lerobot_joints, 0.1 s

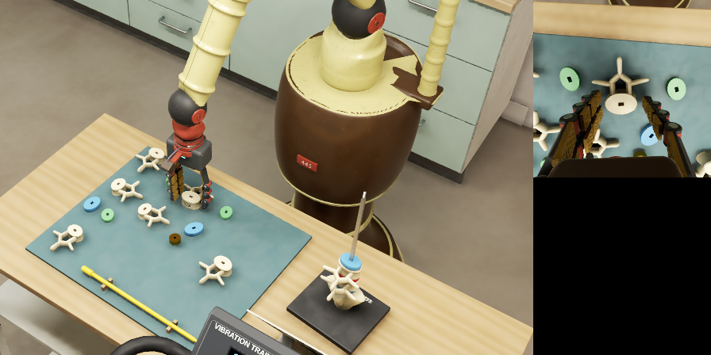R joints 16 20 33 101 0 26 158, 510 -134 41, -1 0 -100, -12 99 0, 63. Torso joints 191. Base. Camera 1500 678 1417, -60 -37 -72, -57 82 5
{"j1.pos": 15.7, "j2.pos": 19.7, "j3.pos": 33.2, "j4.pos": 101.2, "j5.pos": -0.1, "j6.pos": 26.3, "j7.pos": 157.8, "grip.pos": 48, "t1.pos": 191.0, "forward.pos": 0.0, "left.pos": 0.0, "turn_left.pos": 0.0}

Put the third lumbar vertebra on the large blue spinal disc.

{"j1.pos": 15.7, "j2.pos": 20.0, "j3.pos": 33.5, "j4.pos": 101.2, "j5.pos": -0.1, "j6.pos": 25.5, "j7.pos": 157.7, "grip.pos": 48, "t1.pos": 191.1, "forward.pos": -0.1, "left.pos": 0.0, "turn_left.pos": 0.0}
